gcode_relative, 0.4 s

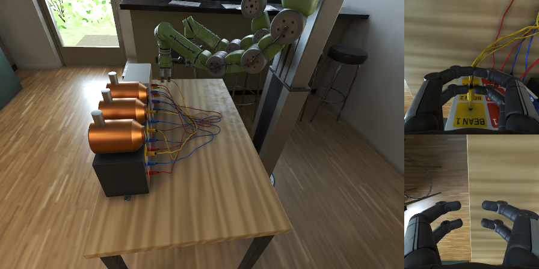R 388 -378 100, 0 0 -100, -2 100 0, 34, tips 19 -25 131, 18 25 131, -18 25 131, -18 -25 131. L 542 -104 128, 2 0 -100, -2 100 0, 0, tips 17 8 131, 18 -4 130, -18 -12 129, -18 11 129. Base. Camera 513 970 672, -14 -74 -66, -99 13 6

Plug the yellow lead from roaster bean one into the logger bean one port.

T2 G91 G1 X9.3 Y-0.3 Z1.1
